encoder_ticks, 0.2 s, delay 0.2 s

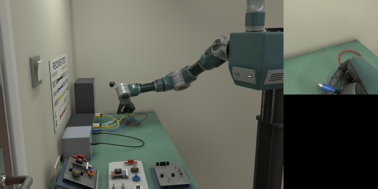R joints 20 55 -19 73 16 -100 154, 436 -623 35, 28 -41 -87, -85 -52 -3, 0, tips 18 35 106, 19 56 108, 7 45 62, -10 42 56, -22 41 51. Torso joints 727. Base. Camera 874 922 495, -34 -92 -21, -94 35 -1
2271,2675,1827,2883,2225,905,3806,0,18,35,106,19,56,108,7,45,62,-10,42,56,-22,41,51,727,0,0,2048

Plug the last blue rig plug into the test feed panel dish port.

1981,2849,1978,3121,2403,1006,3856,1,20,51,97,22,39,98,7,45,63,-11,42,56,-21,41,51,726,0,0,2047
